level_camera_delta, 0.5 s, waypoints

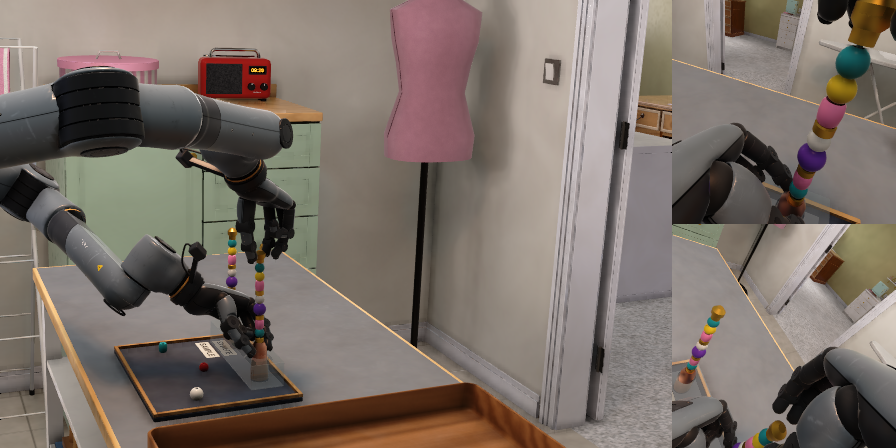R -104 411 1502, 0 100 0, 58 0 81, 28, tips 17 25 124, 26 69 124, 6 69 124, -13 40 67. L -109 576 1507, 54 70 -47, -56 -12 -82, 10, tips 17 -28 124, 25 -63 125, 6 -45 64, -14 -43 56. Base. Camera 640, 1 23 97, 100 -4 0

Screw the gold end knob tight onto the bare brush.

R497500499500500500486t500507500i499493500m500493500r500501500 L500500500500500500490t503490498i499511496m500500500r500500500 B500500500
